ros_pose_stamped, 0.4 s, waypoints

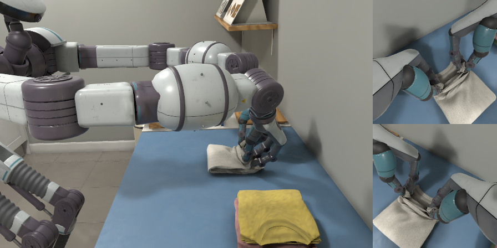R 925 -102 46, -48 17 -86, 84 39 -39, 0, tips 21 48 154, 30 69 155, 5 69 154. L 907 7 45, -40 -32 -86, -92 12 38, 0, tips 20 -48 153, 30 -66 155, 6 -67 153. Base. Camera 911 -921 479, -19 91 -37, 98 19 -5
right_pose: {position: {x: 0.9245, y: -0.1018, z: 0.0463}, orientation: {x: -0.550, y: -0.793, z: 0.069, w: 0.254}}
right_gripper: {position: 0.0002}
right_thumb: {thumb_x: 0.0209, thumb_y: 0.0482, thumb_z: 0.1538}
right_index: {index_x: 0.0303, index_y: 0.0687, index_z: 0.1550}
right_middle: {middle_x: 0.0055, middle_y: 0.0690, middle_z: 0.1538}
left_pose: {position: {x: 0.9073, y: 0.0070, z: 0.0447}, orientation: {x: 0.661, y: -0.702, z: -0.021, w: 0.264}}
left_gripper: {position: 0.0000}
left_thumb: {thumb_x: 0.0204, thumb_y: -0.0482, thumb_z: 0.1527}
left_index: {index_x: 0.0296, index_y: -0.0656, index_z: 0.1553}
left_middle: {middle_x: 0.0059, middle_y: -0.0671, middle_z: 0.1532}
base: {forward: 0.0000, left: 0.0000, turn_left: 0.000}

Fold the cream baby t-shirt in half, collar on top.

right_pose: {position: {x: 0.9236, y: -0.1022, z: 0.0508}, orientation: {x: -0.550, y: -0.801, z: 0.048, w: 0.231}}
right_gripper: {position: 0.0219}
right_thumb: {thumb_x: 0.0213, thumb_y: 0.0370, thumb_z: 0.1529}
right_index: {index_x: 0.0293, index_y: 0.0789, index_z: 0.1544}
right_middle: {middle_x: 0.0055, middle_y: 0.0782, middle_z: 0.1543}
left_pose: {position: {x: 0.9063, y: 0.0077, z: 0.0490}, orientation: {x: 0.663, y: -0.710, z: -0.004, w: 0.240}}
left_gripper: {position: 0.0214}
left_thumb: {thumb_x: 0.0216, thumb_y: -0.0369, thumb_z: 0.1532}
left_index: {index_x: 0.0296, index_y: -0.0785, index_z: 0.1545}
left_middle: {middle_x: 0.0060, middle_y: -0.0784, middle_z: 0.1543}
